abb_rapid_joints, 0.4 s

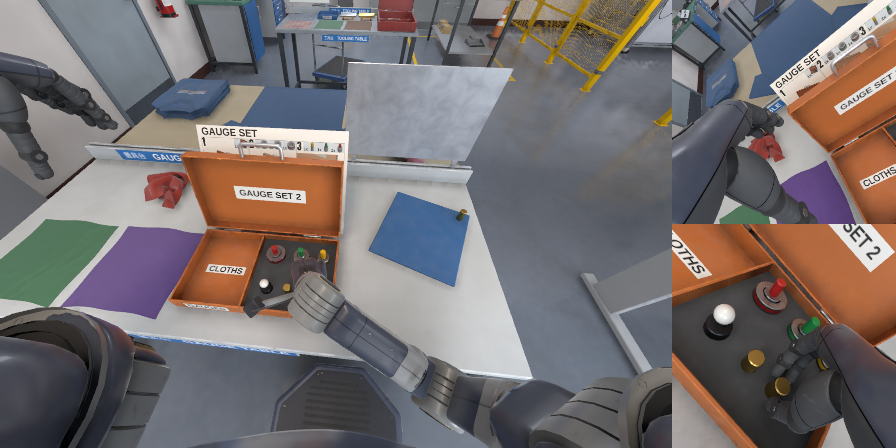R joints -30 16 -35 108 -16 -92 44, 331 110 42, -1 5 -100, 95 32 0, 22, tips 14 28 124, 24 64 126, 6 66 125, -10 43 56, -22 41 51. L joints 89 99 -38 98 99 -104 15, 368 399 413, 0 0 -100, -100 0 0, 96, tips 15 12 123, 21 -106 124, 4 -106 125, -13 -107 122, -28 -104 102. Torso joints 551. Base. Head 5 52. Camera 107 9 605, 61 5 -79, 9 -100 0
T_ROB_R: MoveAbsJ [-30.0,16.0,-34.8,107.6,-15.7,-92.4,43.9], vmax, fine, tool0;
T_ROB_R: g_MoveTo 21.6;
T_ROB_R: Set_thumb [14.2,28.2,124.3];
T_ROB_R: Set_index [24.1,64.1,125.8];
T_ROB_R: Set_middle [5.7,65.6,124.9];
T_ROB_R: Set_ring [-10.1,43.2,55.8];
T_ROB_R: Set_little [-22.0,41.4,50.8];
T_ROB_L: MoveAbsJ [89.2,98.7,-38.1,97.6,98.6,-103.5,15.3], vmax, fine, tool0;
T_ROB_L: g_MoveTo 96.0;
T_ROB_L: Set_thumb [15.1,12.1,123.1];
T_ROB_L: Set_index [21.1,-105.7,124.2];
T_ROB_L: Set_middle [4.0,-106.2,125.3];
T_ROB_L: Set_ring [-12.5,-106.9,121.6];
T_ROB_L: Set_little [-28.1,-104.4,102.2];
Set_torso [551.1];
Set_base [0.0,0.0,0.0];
Set_head [5.0,52.0];

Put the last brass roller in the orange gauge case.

T_ROB_R: g_MoveTo 29.9;
T_ROB_R: Set_thumb [15.2,24.0,124.4];
T_ROB_R: Set_index [24.2,69.8,125.8];
T_ROB_R: Set_middle [5.7,68.7,124.8];
T_ROB_R: Set_ring [-10.0,40.5,65.0];
T_ROB_R: Set_little [-21.0,39.4,55.8];
